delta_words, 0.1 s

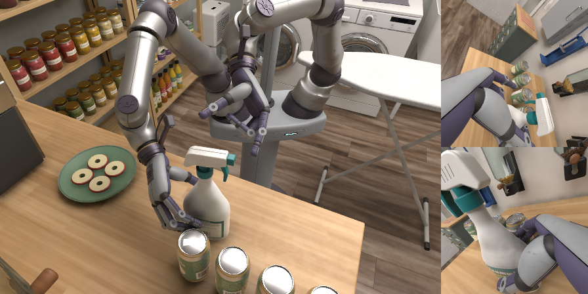R -42 561 390, 81 55 -21, -25 -1 -97, 79, tips 17 3 137, 27 98 138, 6 100 138, -16 101 134. L 22 404 460, -57 32 -76, -79 -46 40, 71, tips 17 12 136, 28 -114 137, 5 -36 99, -11 -31 88. Camera 653, 0 69 72, 100 -1 0

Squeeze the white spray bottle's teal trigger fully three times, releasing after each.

R right 4 down 3 near 1 close 7t500505500i500496500m500498500r500496500 L right 0 open 1t500500500i500500500m500500500r500500500
